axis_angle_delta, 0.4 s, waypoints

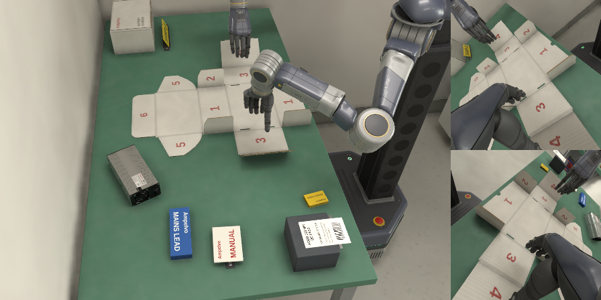R 449 -219 124, 0 -26 -97, 2 97 -26, 96, tips 16 -12 123, 21 103 125, 4 99 126, -12 99 123, -28 94 107. L 458 191 124, 1 26 -97, 3 97 26, 96, tips 15 12 123, 21 -106 124, 4 -107 125, -13 -107 122, -28 -105 102. Base. Camera 705 1146 1019, -9 -68 -72, -99 15 -1

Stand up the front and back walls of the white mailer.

right position: 0.0 2.0 -0.2; rotation: 0.39 -0.04 -0.92 3.8; gripper: 8.7; thumb: 0.0 1.1 0.1; index: 0.1 -0.8 0.0; middle: 0.0 -0.2 -0.1; ring: 0.0 -0.4 -0.1; little: 0.0 0.4 -0.2
left position: -0.8 -0.4 -0.1; rotation: -0.98 0.21 0.00 1.0; gripper: 8.3; thumb: 0.0 -1.6 0.1; index: 0.0 1.2 0.1; middle: 0.0 1.2 0.0; ring: 0.0 1.2 0.0; little: 0.0 0.9 0.5
base: 0.0 0.0 0.0
